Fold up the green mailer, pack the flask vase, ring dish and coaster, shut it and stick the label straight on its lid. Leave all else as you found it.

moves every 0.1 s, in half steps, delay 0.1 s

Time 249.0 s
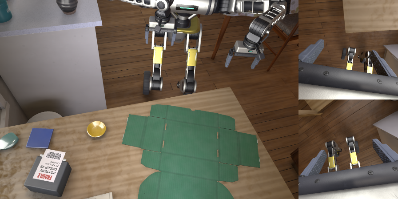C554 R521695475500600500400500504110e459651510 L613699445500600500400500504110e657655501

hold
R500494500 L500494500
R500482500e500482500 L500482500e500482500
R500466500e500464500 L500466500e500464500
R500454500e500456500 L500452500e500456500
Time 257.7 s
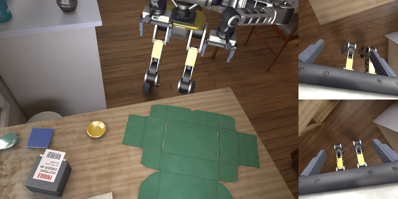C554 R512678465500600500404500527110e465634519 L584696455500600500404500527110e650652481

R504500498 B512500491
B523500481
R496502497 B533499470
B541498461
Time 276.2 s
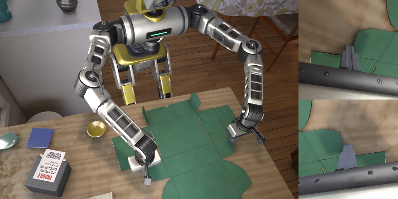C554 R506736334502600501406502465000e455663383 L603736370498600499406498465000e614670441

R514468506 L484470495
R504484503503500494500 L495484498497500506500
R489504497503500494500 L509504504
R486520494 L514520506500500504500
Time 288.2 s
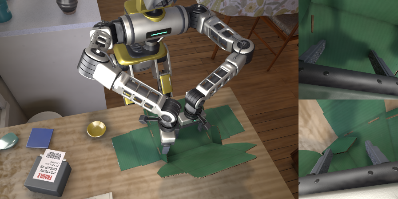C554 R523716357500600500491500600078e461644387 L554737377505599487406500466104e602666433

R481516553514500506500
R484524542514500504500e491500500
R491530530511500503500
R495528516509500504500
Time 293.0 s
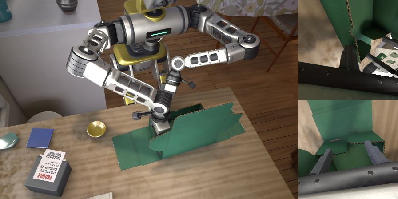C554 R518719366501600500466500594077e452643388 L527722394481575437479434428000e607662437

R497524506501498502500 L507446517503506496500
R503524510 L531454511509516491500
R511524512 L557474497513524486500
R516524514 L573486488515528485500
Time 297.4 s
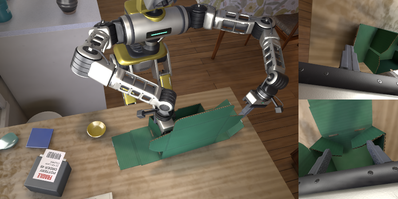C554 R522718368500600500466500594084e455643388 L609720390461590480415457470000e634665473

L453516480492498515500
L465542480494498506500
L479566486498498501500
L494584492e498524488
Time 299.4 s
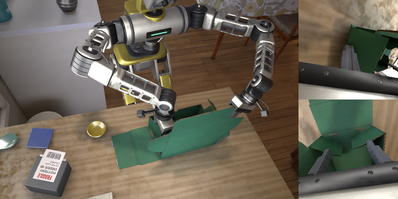C554 R522718368500600500466500594085e455643388 L591720382454583468420446473000e633667469

L469504476490500515540e496512493
Re504504498 L453494480495496498517e492486481
L448492480499494480500e485464472
L454496482502494470500
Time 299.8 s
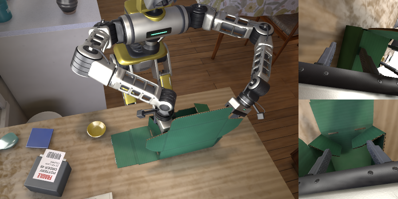C554 R521719368500600500466500594085e456642388 L584719378449578463424439476057e632669467

L459500483504496464500
L463506486504496461500
L468518490503496460500
L476528493503496460500
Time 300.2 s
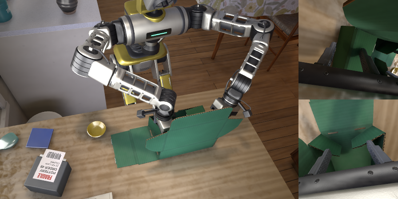C554 R521719368500600500466500594085e455643388 L576719374473589463412462472056e626659458

L486536494503496460500
L496540497502496461500
L508544502501498463500
L515542508501500468500
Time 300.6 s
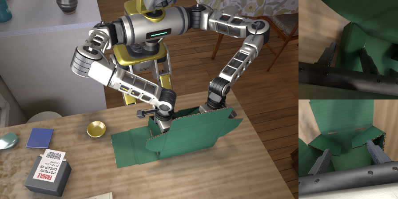C554 R521719368500600500466500594085e455643388 L573726374500593464405489469056e617653448

L514536518501500481500
L508528528
L504516520
hold
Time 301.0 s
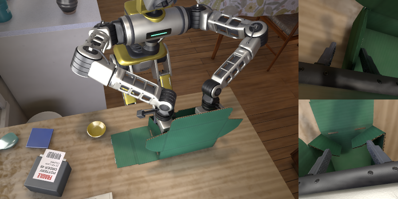C554 R521719368500600500466500594085e455643388 L575733378511593464405499469057e614653445

hold
hold
L504504500499500498460
L504504500499500498460
L507504501502500499460
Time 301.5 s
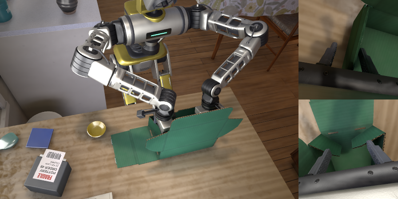C554 R522719368500600500466500594084e455643388 L575733379511593464405499470037e615653446

L511502499502498499478
hold
L509500495499498498500
hold
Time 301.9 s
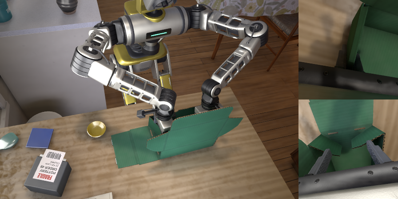C554 R522719369501600501466500594084e455643388 L575734379511593465404500470009e615653446

hold
hold
L504506495497496499506
L502510495
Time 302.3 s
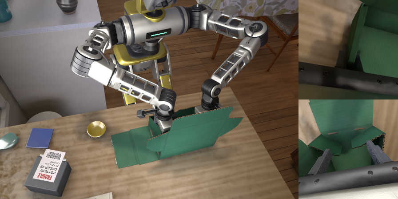C554 R522719369501600500466500594084e455643388 L575734379511593465404500471009e615653446

L502520495
L502530495499498498506
L502540495
L503546496500498500506
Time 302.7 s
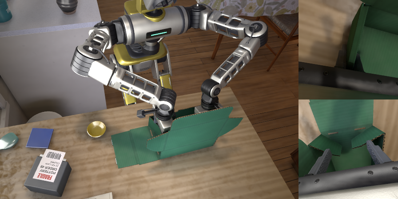C554 R522719369500600500466500594084e456643388 L575734379511593464404500470010e614653445

L503546496
L503542496502498499506
L503524496500498500500
L502510495
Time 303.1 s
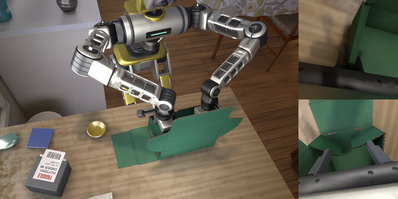C554 R522718369500600501466500594084e456643388 L575735379511593464405500470010e614654445

L502508495
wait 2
L502510495500498500490
R496520500
R496506500
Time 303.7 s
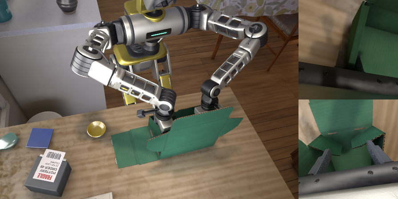C554 R522718369500600500466500594084e455643388 L575735379511593464405500470010e614654445

R496488500
R499466498
R500452496497496499500
R493458490497484499500e486480508
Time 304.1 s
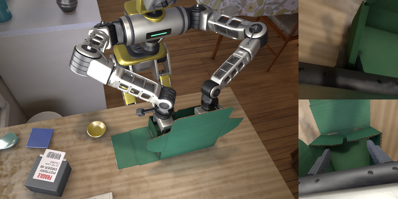C554 R521715369500600500466500594085e455641389 L575735379511593464405500470009e614654445

R484472486499472498500e480488506
R480486484499466498500
R478498484497462499500
R477502483497462499500
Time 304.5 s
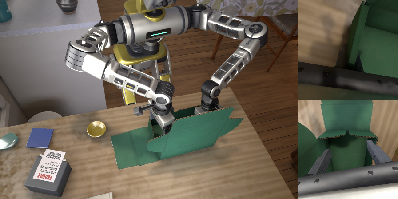C554 R518708367501600499449501586085e451639390 L575735379511593464405500470009e614654445

R478504484498462501500
R478504484498462501500
R478502484497464499500
R477502483497464499500
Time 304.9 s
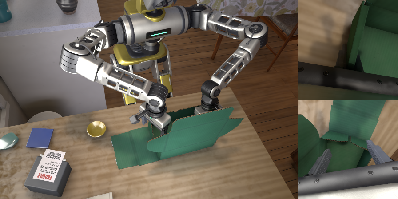C554 R512708363502600497424503565085e444642390 L575735379511593464405500470009e614654445

R477502483499462498500
R480502484499462498500
R480502484497462499500
R478502484497464499500e482502505
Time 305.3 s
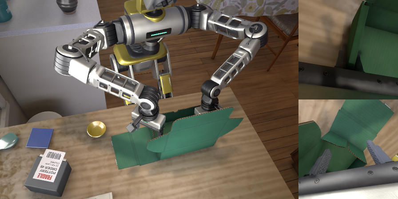C554 R507708360504600497409505541085e439645390 L575735379511593464405500470009e614654445

R478502484498464501500
R478500484497462499500
R478502484497462499500
R478502484497462499500
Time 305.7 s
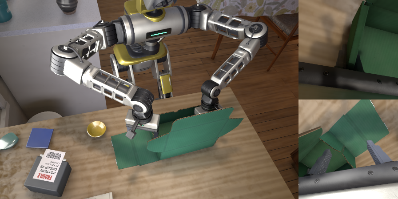C554 R503708357506600496402506517085e436645391 L575735379511593464405500470009e614654445

R477502483498462501500
R470506482498464501500
R464514479498464501500
R446526475498468501500
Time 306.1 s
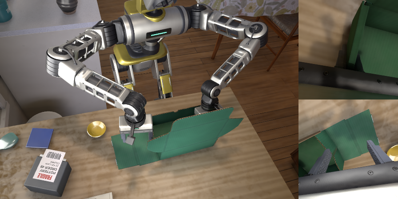C554 R496709353507600496401506485085e431649392 L575735379511593464405500470009e614654445

R428540471498474501500
R416554470499484503500e457526516
R419562471497494504500e463524515
R441570479
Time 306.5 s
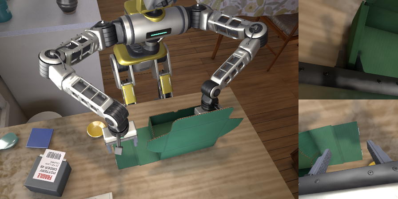C554 R480718347506600496405505469085e422655395 L575735379511593464405500470009e614653445

R464570488499500503500
R484546495
hold
hold
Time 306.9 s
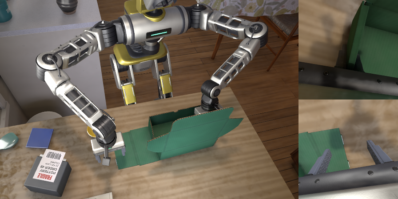C554 R474730344505600496405503469085e420659395 L575735379511593464405500470009e614653445

hold
R502500499500500500460
R502500499500500500460
R501502497500500500460
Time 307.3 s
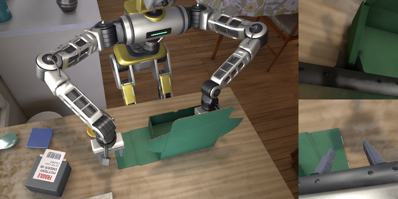C554 R474730345505600496405503469053e420659395 L575735379511593464405500470009e614653445

R501502497500500500460
R500502500500500500472
hold
R500504500
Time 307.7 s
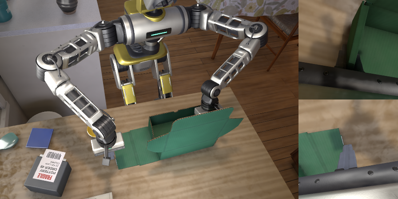C554 R474730345505600495405503469000e420659395 L575735379511593464405500470009e614653445

R502518499502502499500
R502532499
R502538499501502502500
R504536500
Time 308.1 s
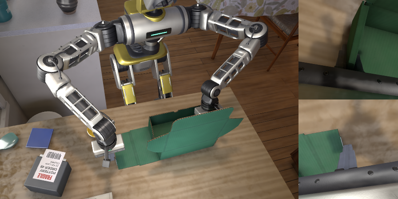C554 R474735345505600496405504470000e421661394 L575735379511593464405500470009e614653445

R513524502
R518508504
R518500504
R514494504
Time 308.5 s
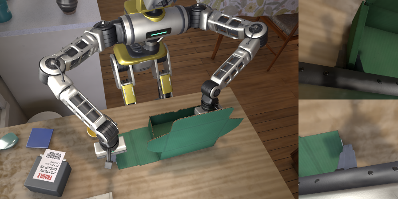C554 R475738345503600496404502471000e422662394 L575735379511593465405500470009e614654445

R514476504502498495500
R514458504502498490500
R519452506506500481500
R522452507508500473500e481490515
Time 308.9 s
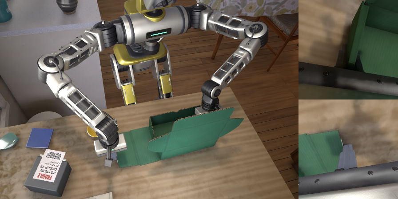C554 R476732345507600496405506471000e421661394 L576735379511593465405500470009e615653445

R527456508512498467500
R533460512512498464500
R538468512512500462500
R542474514512500462500
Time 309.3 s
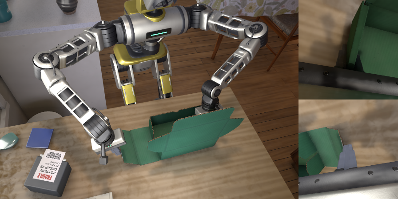C554 R482722347531595504409530472000e417660397 L576735379511593465405500470009e615654445

R549482515511498465500
R554494516510498472500
R550516512502502483500
R540542508498502492500
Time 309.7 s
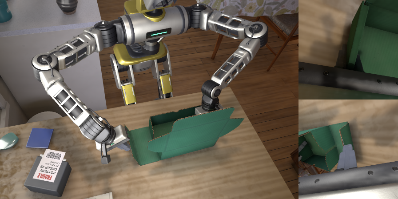C554 R493718350553585508419553474000e415664398 L576735379511593465405500470009e614654445

R522564502499502498500
R506582499
R501558497
R499548498498500501500e508510494
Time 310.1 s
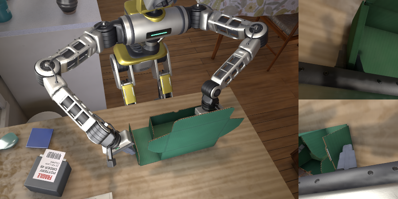C554 R495731350553584508419553475000e417668396 L576735379511593465405500470009e614654445

R506516499498502501500e504496498
R513480500497502499500e502488499
R521460500496502497500
R524458503496502497500
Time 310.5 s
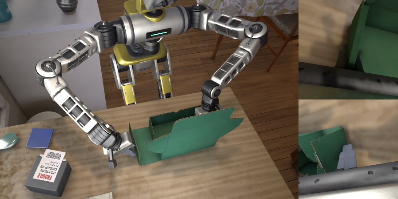C554 R497730350553584505419553475000e417667396 L576735378512593465405500469009e614653445

R527460504496502497500
R532462505497502499500
R535464506497502499500
R535470506496502497500
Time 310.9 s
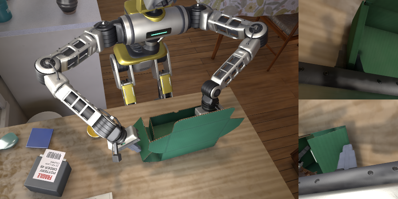C554 R501723351554584503419553475000e418664396 L576735378512593465405500469009e614653445

R524482503
hold
hold
hold
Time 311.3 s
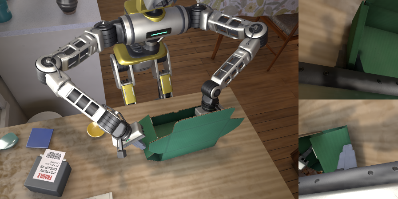C554 R505720352554584501419553475000e419663395 L576735378512593465405500469009e614653445

R515508494503500485540
R528512492506498472540
R538504500501502481540
R550496509493506499523
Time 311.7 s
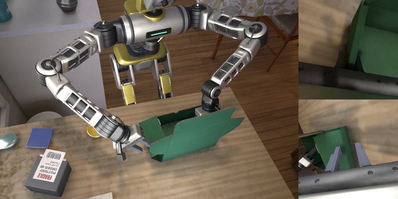C554 R508720351564577503426563476042e419666395 L576735378512593465405501467009e614653445

R553494515488506516500e537464480
R548494513485504526500e548448479
R542498511481504533500e561442479
R537504510481504533500
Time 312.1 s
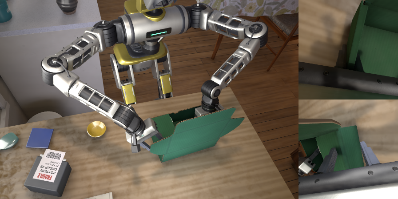C554 R519718354554584493418550473056e425660392 L576735378513593465405501468009e614653445

R532516510479504534500
R524528507479504534500
R514536504479504534500
R503538501478502532500
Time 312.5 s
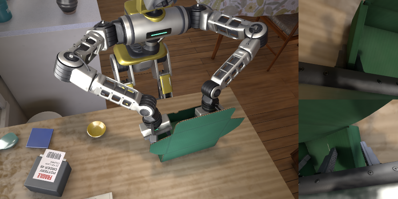C554 R525722356532592478408525470056e440650388 L576735378512593465405500468009e614654445

R492542498479502529500
R483542498482502526500e539502493
R478536510490500515500e510518493
R478528518e486518496
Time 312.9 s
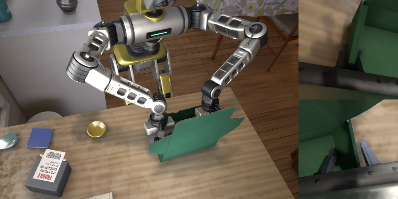C554 R523731356513593465405501469057e452647387 L576735378512593465405500469009e614654445

R486514512
R496506505501500502500
hold
hold
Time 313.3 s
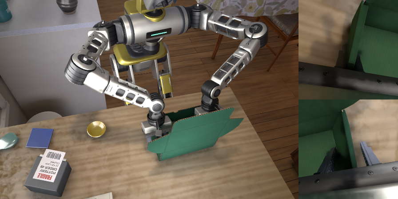C554 R520733359512593464405500469057e450650386 L575735378511593465405500470009e614654445

R497502499500500500460
R496504497500500500460
R496504497500500500460
R495504496498500501472
hold
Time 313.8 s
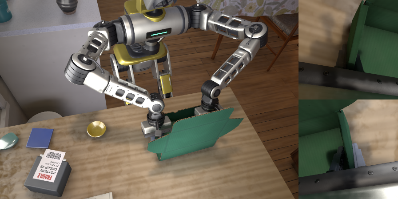C554 R520733358512593465405500469019e450650386 L575735378511593465405500470009e614654445

hold
hold
hold
hold
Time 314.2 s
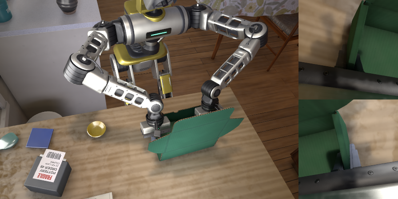C554 R519733358511593464405499469009e449650386 L575735378511593465405500470009e614654445

R505508502500498500506
R503514501
R502522499502500499506
R503532501e501526493
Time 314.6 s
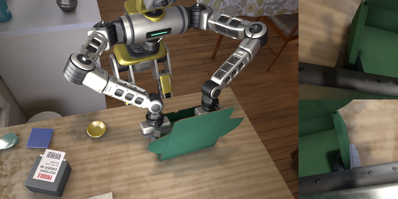C554 R519733358511593464405499469009e449650386 L575735378511593465405500470009e614654445

R503540501502498499506e500536491
R501546502e500538491
R501546502
R502542499
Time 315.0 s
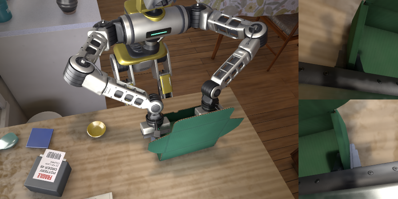C554 R519735358511593464405500470010e448653385 L575735379511593465405500470009e614654445

R502524499499498498506
R502510499
R502506499
hold
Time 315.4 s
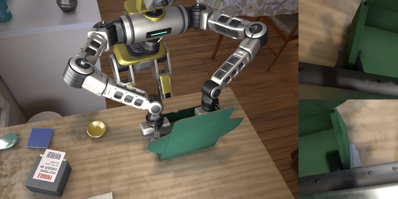C554 R519735358511593465405500470009e448653385 L575735379511593465405500470009e614654445

hold
R502506499497498499525 L499510498497500499525
hold
hold
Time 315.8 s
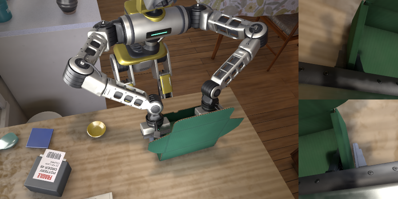C554 R519735358511593465405500469035e448653385 L575735378511593465405500470014e614653445

hold
R502496499 L501500497
R501476502 L502478495
R503456501 L503456494497498499500
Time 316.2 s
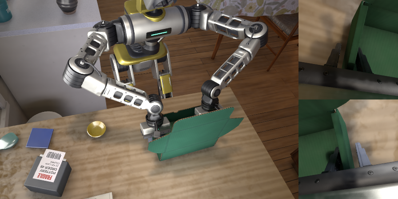C554 R519734358511593465405500469034e447653386 L575735378511593465405500470034e614653445

R503446501 L502446495
R499442507500500500500 L498442501
R494436519 L496436514e502460521
R491434525 L493432524
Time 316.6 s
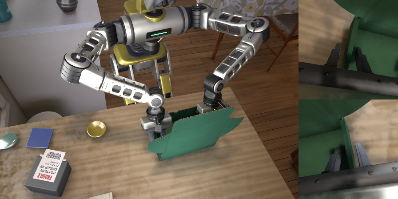C554 R519724359512593464405500469034e445648387 L576724378512593464405500469034e615648448

R492436527 L490434528
R475454518502504499500 L487452534
R445484507504510500500e450492520 L482478548
R416504500506516499500 L476496561
